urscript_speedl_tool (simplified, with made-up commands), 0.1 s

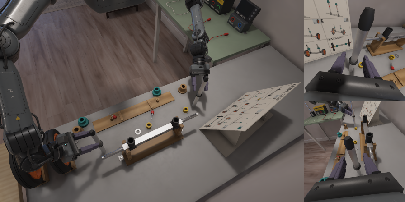R -210 694 250, 72 50 48, 55 1 -83, 52. L 285 737 552, 5 50 -86, -100 1 -6, 52. Base. Camera 885, 4 84 54, 100 -4 0

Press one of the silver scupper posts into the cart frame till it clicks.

right: speedl(in_tool([-0.004, -0.003, 0.043, 0.00, 0.00, 0.00]), a=5)
right: rq_move(114)
left: speedl(in_tool([0.004, -0.002, 0.046, 0.00, 0.00, 0.00]), a=5)
left: rq_move(115)
set_base([0.000, 0.000, 0.00])
